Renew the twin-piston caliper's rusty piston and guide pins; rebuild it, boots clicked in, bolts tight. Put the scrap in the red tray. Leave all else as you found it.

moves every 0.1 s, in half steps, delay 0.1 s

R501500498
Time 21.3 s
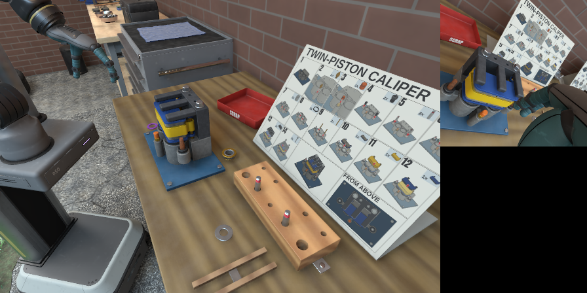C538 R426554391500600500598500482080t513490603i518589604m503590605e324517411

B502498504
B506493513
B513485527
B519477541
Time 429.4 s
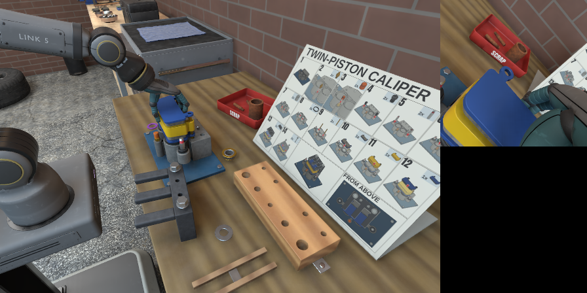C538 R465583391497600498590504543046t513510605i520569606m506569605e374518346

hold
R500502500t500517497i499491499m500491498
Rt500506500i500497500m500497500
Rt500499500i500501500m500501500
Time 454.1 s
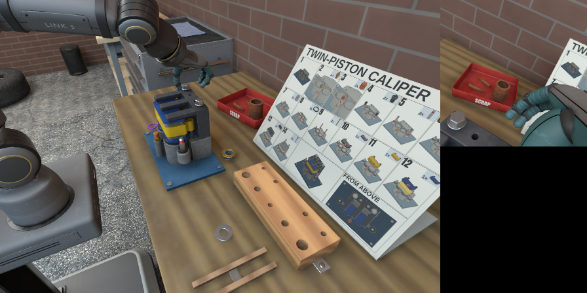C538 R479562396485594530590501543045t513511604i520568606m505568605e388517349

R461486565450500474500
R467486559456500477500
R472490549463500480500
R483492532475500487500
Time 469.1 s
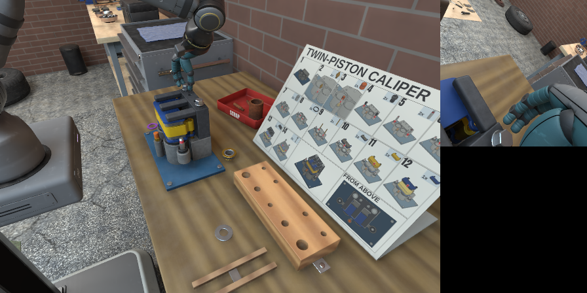C538 R474570410501600500419501559029t513518604i520560605m505560605e428504372

R501498498499340502500
R501498498499366502500
R500498500499410502500
hold
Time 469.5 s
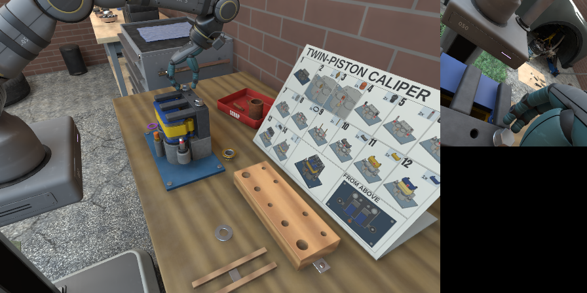C538 R475570410500600500401500484029t513518604i520560605m505560605e432513379

hold
hold
R500498500
hold
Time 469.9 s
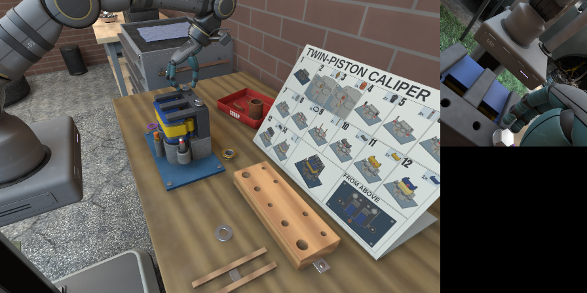C538 R474570410500600499404500471029t513518604i520560605m505560605e432514380

Rt500505500i500495500m500495500
hold
Rt500505500m500495500
Rt500505500i500495500m500495500
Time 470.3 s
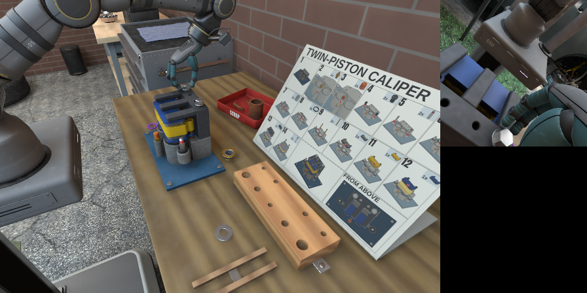C538 R474569410500600499404500471020t513523604i520556605m505556605e432514380

Ri500495500m500495500
Rt500504500i500495500m500495500
Rt500499500i500495500m500495500
Ri500499500m500495500
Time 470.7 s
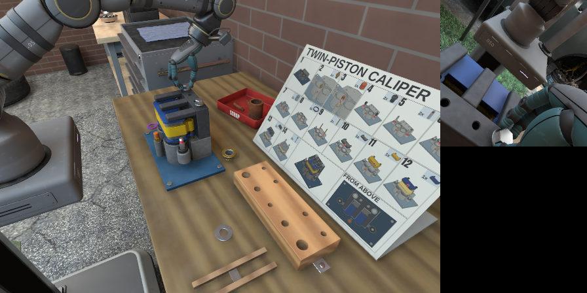C538 R474569410500600499404500471014t513524605i520551606m505551606e432514380

Rt500505499i500498499m500498499
Rt501513496i499496498m500496497
Rt502518494i499493497m499494496
Rt501513496i499495498m499494497
R499498497500524500500i499494499m499493497
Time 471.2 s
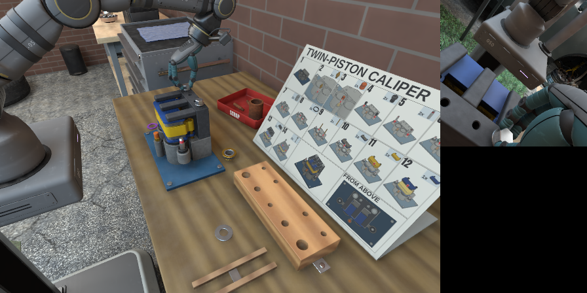C538 R475570410500600499404500471011t513527604i520551605m505551606e432514380

R499498497501568498500e495476479
R499498497501614498500t502513496i498494498
R499498497503644499500m500493497
R499498497502656501500t503515495i498493497m500492496
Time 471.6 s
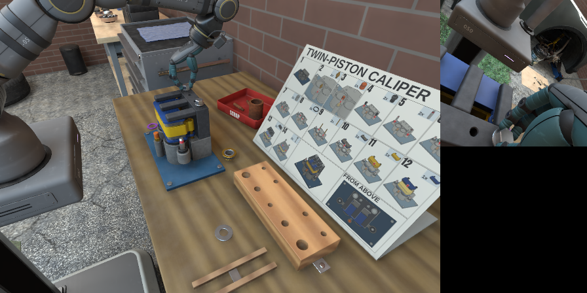C538 R475570410501600500401501514011t511527604i520550605m505550605e431509376

R501498498502660501500t504517494
R499498497501662503500i499492498
R499498497502664501500
R499498497502664501500
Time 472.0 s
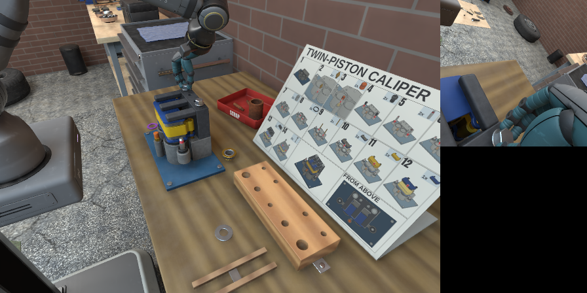C538 R475570410501600500444501583010t511527604i520550605m505550605e421497368

R499498497502664501500
R498498499502662501500
R496500498500662500500
R496500498500648500500
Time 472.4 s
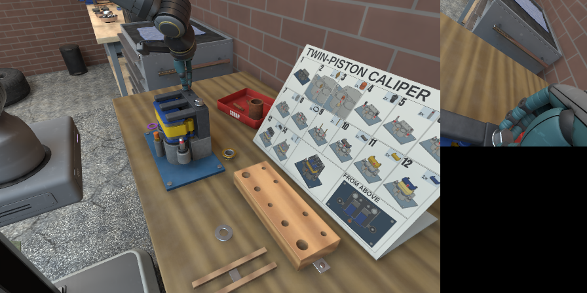C538 R475570410500600499525501597010t511527604i520550605m505550606e405487362

R496500498500624500500
R496500498503600499500i499492497m500490495
R496500498503582499500
R496500500503576499500
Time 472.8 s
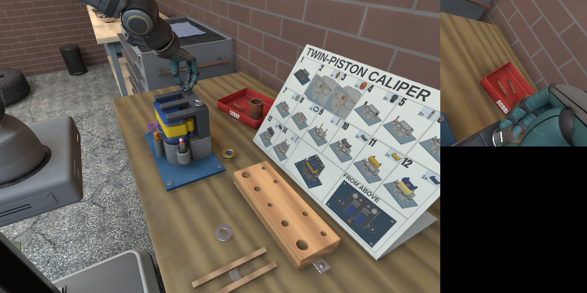C538 R475570409499600499575501566010t511528604i520551605m506552606e396484359

R497500501501572498500
R496500503500572500500t505515495
R496500503500574500500
R496500503500576500500e492504532
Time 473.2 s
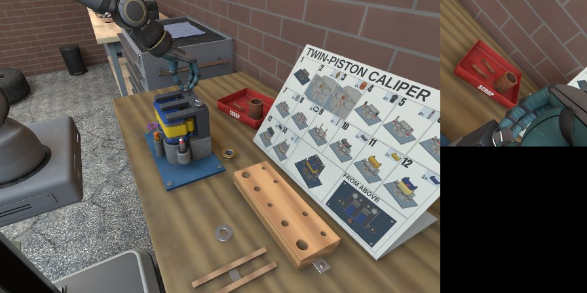C538 R475570409499600500594501533010t511529604i521551605m506552606e394484361

R499500502499596497500
R499500502499620497500
R499500502497642496500t506514495i497490496
R499498502497654496500
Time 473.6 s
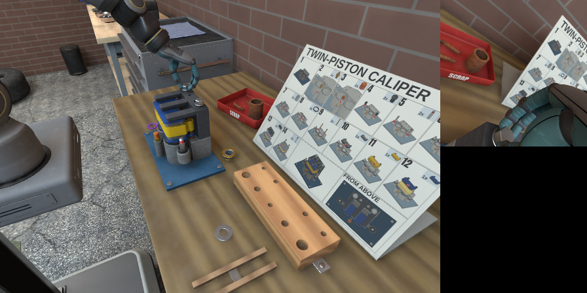C538 R475570409499600501598501478010t512528604i521551605m506551606e394486370

R499498502496660498500
R499498502498662499500
R499498502500662500500
R501498503500660500500t504516495i499492498
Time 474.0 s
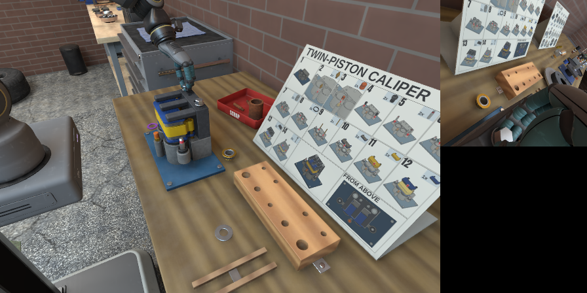C538 R474570409500600500549500413010t513527604i519550605m506550606e399496388

R501498503500660500500
R501500503499658502500
R502500501499622502500
R502500501499576502500
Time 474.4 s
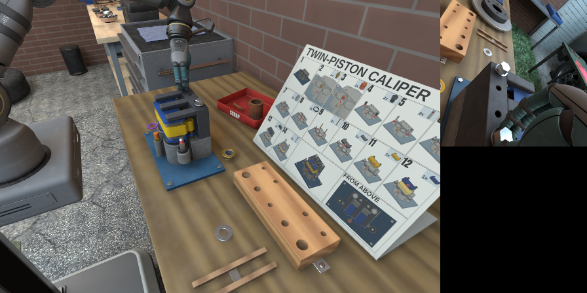C538 R474570410501600500471500404010t513528604i520550605m506551606e412509396

hold
hold
Ri499492497m499489494
hold
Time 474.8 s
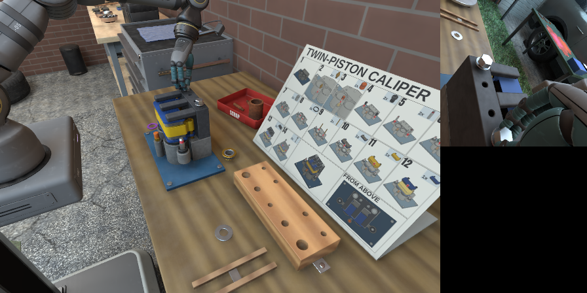C538 R474570410500600500457500410011t513527604i520551605m506551606e415512397

Rt503513496i499493498m499490495
Rt501506498i499497499m499496498
Rt500499500i499500500m500501500
Ri500501500
Rt500498500i500501500m500502500
R501500498t501498500i500502500m500503500
Rt501495500i500504500m500506500
Rt500493500i500509500m500509500
Ri500507500m500506499
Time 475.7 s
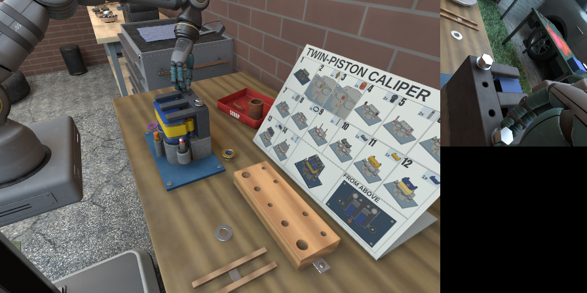C538 R474570410500600500457500410022t513522604i520556606m506557606e416512397

hold
Ri500501500m499501499
hold
R501498498500498500500
R501498498500464500500
R501498498500418500500
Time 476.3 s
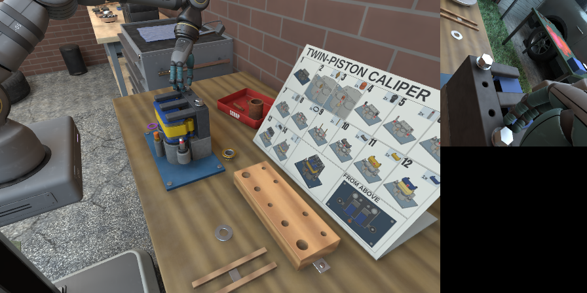C538 R474570410500600500457500409029t513518604i520560606m505561605e415512397

R501498498500376500500
R499498497500354500500
R501498498500344500500
R500500500498340499500
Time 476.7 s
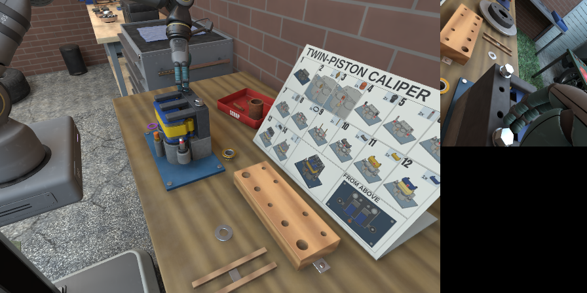C538 R475570409500600500514500401029t513518604i520560606m505561605e403500392

R500500500498340499500
R497500501498340499500
R497500501500340500500
R497502501500342500500
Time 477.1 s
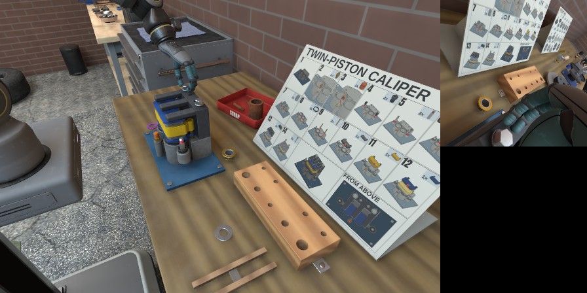C538 R475570409500600500583500444029t513518604i520560606m505561605e395488376

R497502501500358500500
R499500502500382500500
R499498502503402499500
R503498499503414499500
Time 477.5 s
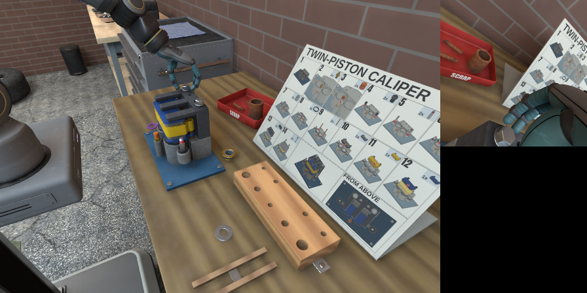C538 R474570410499600499599501513029t513518604i520560606m505561605e393484363

R504498497501420498500
R505496496499424497500
R505498498499426497500
R503498499501426498500
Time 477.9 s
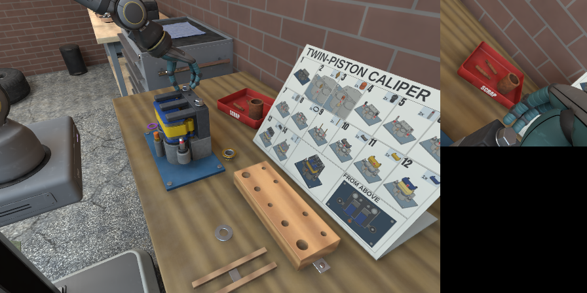C538 R474570409499600499585501552029t513518604i520560606m505561605e395484360

R504498502500416500500
R503498504503390499500e554512506
R503496504503366499500
R503496504504350500500
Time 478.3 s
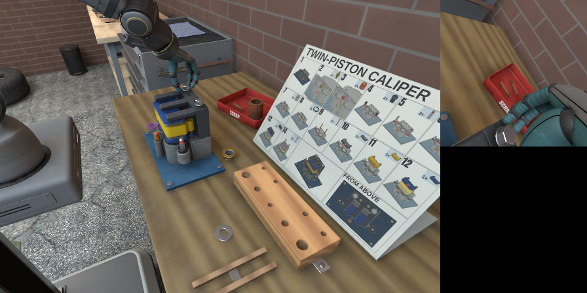C538 R474570409499600498554502584029t513518604i520560606m505561605e401486361

R504496502504342500500
R503498499504340500500
R501500498502340501500
R500500496502340501500
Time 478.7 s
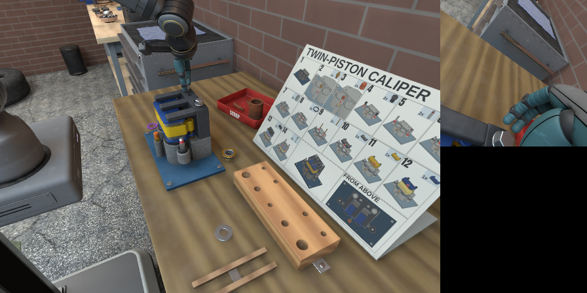C538 R475570410501600499476501597029t513518604i520560606m505561605e417493365

R499500497499340502500
R500500496499342502500
R499500497499342502500
R501500498499342502500e540580566
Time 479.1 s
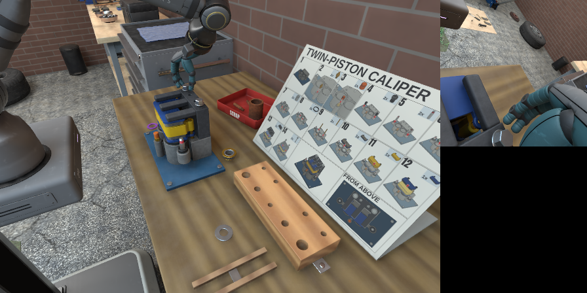C538 R474570410501600500412501547029t513518604i520560606m505561605e430506371

R501498498499362502500
R500498500499406502500
hold
hold
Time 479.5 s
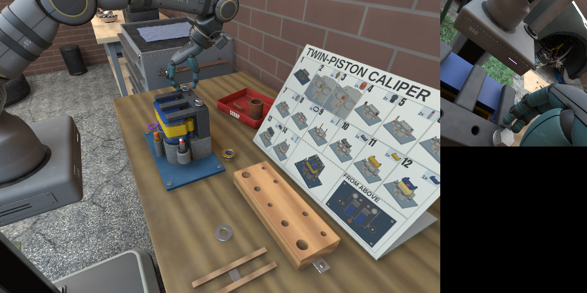C538 R474570410500600500402500481029t513518604i520560606m505561605e433513379

hold
hold
hold
Rt500505500i500494500m500496500
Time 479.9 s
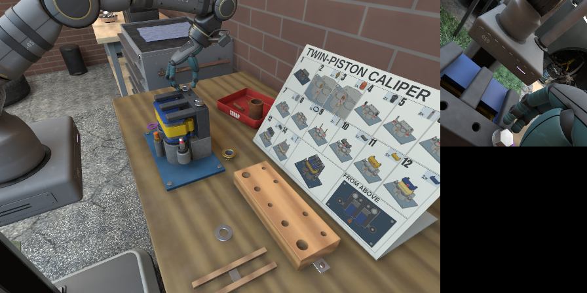C538 R474570410500600500403500477029t513518604i520560606m505561605e433514379

hold
Rt500505500i500494500m500496500
Rt500504500i500494500m500496500
Rt500504500i500494500m500496500
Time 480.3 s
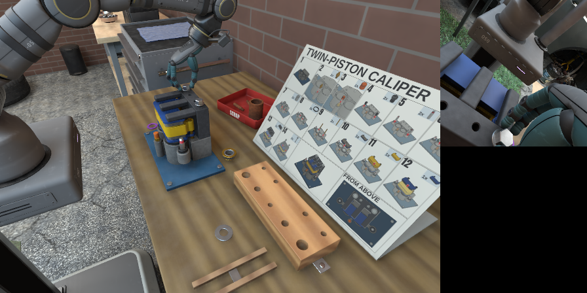C538 R474570410500600500403500477019t513524604i520554606m505556605e433513379

Ri500494500m500496500
Rt500499500i500493499m500496500
Ri500499499m500496500
Rm500496500
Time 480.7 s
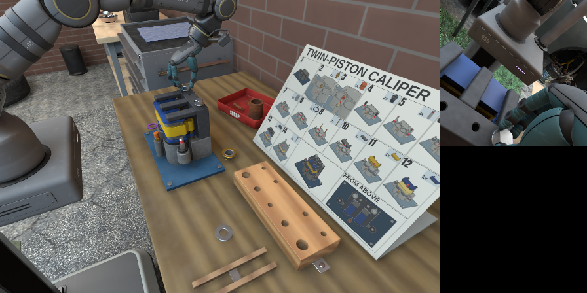C538 R474570410500600500403500477014t513524605i521550606m505551605e433513379

Rm500495500
Rt500501500i499499500m500499500
Rt501507498i499496499m500498498
Rt501514496i499492498m500495497
Rt502518494i498490497m500492496
R501498498500520500500t501511497i499493498m500494497
R501500498500564500500
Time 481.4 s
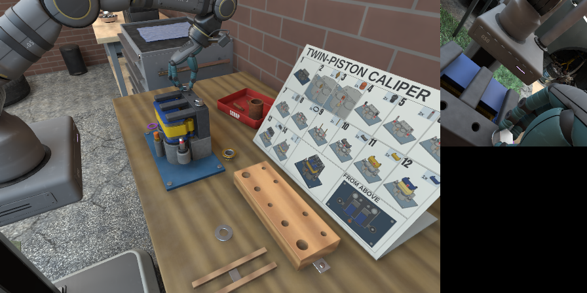C538 R474570410500600500403500477011t513526604i520549606m505550605e433513379

R501500498501608498500
R501500498501640498500
R501498498500654500500t502513496i498493497m499493497
R501498498502660501500t503514496m499492497
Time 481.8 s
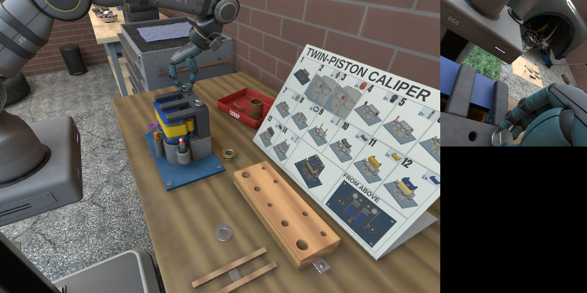C538 R474570410501600500404501527011t512526604i520549605m505551605e430506372

R501498498502662501500t503516495i498492497m499491496e419416453
R501498498502662501500t504516495
R501498498502662501500
R501498498502662501500
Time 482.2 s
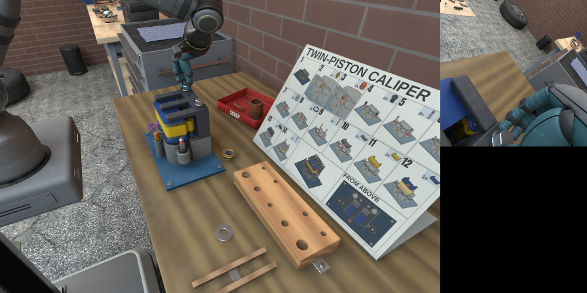C538 R474570410501600500455501590011t511526604i520549605m504550605e417493365

R500500496502660501500
R498500495502656501500
R498500495500644500500
R497500496500622500500
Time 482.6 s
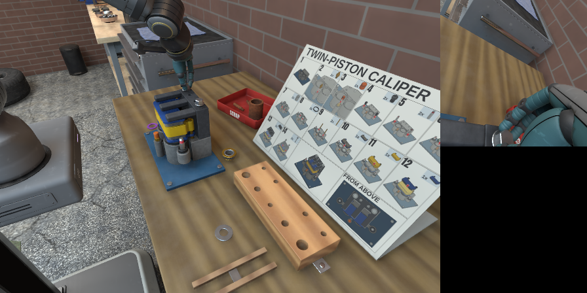C538 R475570410500600499536501593011t511526604i520549605m504550605e402486360

R497500496500600500500t504516495i498490496m500490495
R496500498503584499500
R496500498503576499500t504514495i498488496m501490496
R497500501503574499500
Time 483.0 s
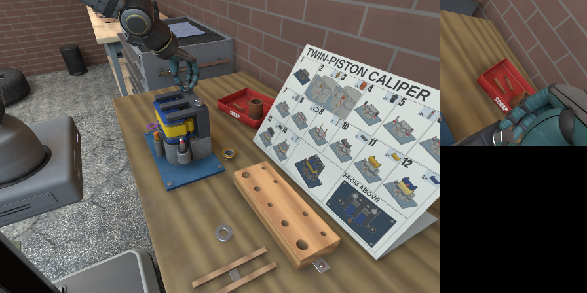C538 R475570409499600499579501561010t512528604i520551606m504551605e395484359

R497500501500574500500
R497500501500576500500
R497500501498578499500
R497500501499596497500e499508549
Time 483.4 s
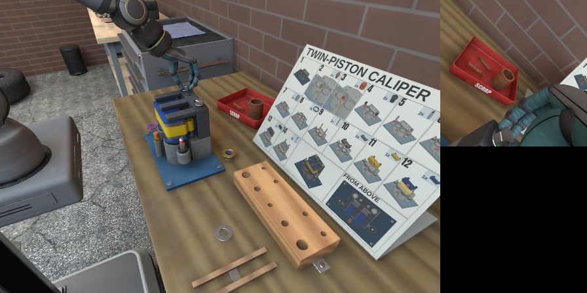C538 R475570409499600500596501527010t512528604i521550606m506552606e394484361

R499500502498618499500
R499500502498640499500
R499500502498654499500
R497500501498658499500t505515495
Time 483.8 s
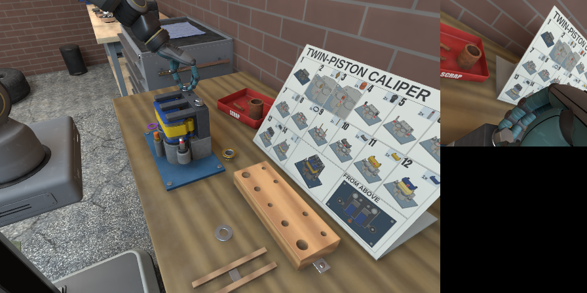C538 R475570409499600501595501468010t512527604i521549606m506551606e396487373

R496500503498660499500
R496500503498660499500
R498500504498660499500
R498500504499660502500
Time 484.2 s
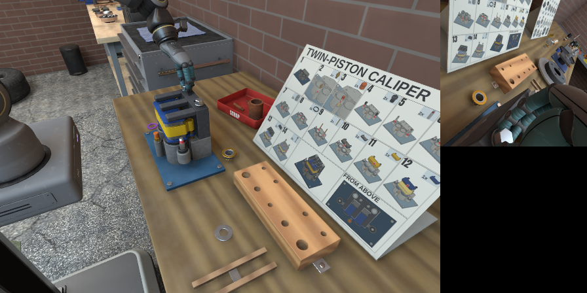C538 R475570409500600501540501408010t512527604i521549606m506550606e403498390

R499500502499658502500
R499500502499626502500
R499500502499580502500
hold
